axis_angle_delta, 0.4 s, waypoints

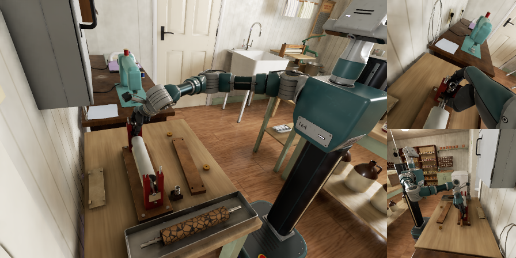R 661 -349 875, 29 0 -96, -1 -100 0, 29, tips 14 26 124, 24 70 125, 6 70 125, -10 43 56, -22 42 51. Base. Camera 765 343 1339, -40 -74 -55, -90 42 10

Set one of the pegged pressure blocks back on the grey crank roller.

position: 0.1 -0.1 -0.1; rotation: 0.60 0.69 0.39 0.2; gripper: 3.1; thumb: 0.0 -0.1 0.0; index: 0.0 0.1 0.0; middle: 0.0 0.1 0.0; ring: 0.0 0.0 0.0; little: 0.0 0.0 0.0
base: 0.0 0.0 0.0
